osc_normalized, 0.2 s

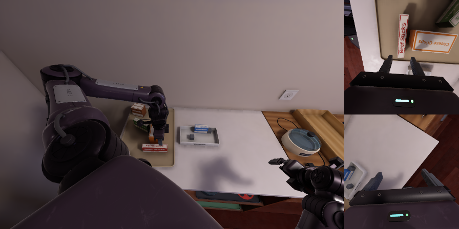R 555 -126 199, 43 12 -90, -7 -98 -17, 110. L 315 374 139, 0 0 -100, 70 71 0, 50. Base. Head 47 47. Camera 107 61 735, 46 50 -73, 73 -68 0

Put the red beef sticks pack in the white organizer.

[0.003, -0.001, -0.002, 0.000, 0.000, 0.000, -1.00, -0.007, -0.001, -0.033, 0.000, 0.000, 0.000, 0.09, 0.000, 0.000, 0.000, 0.000, 0.000]
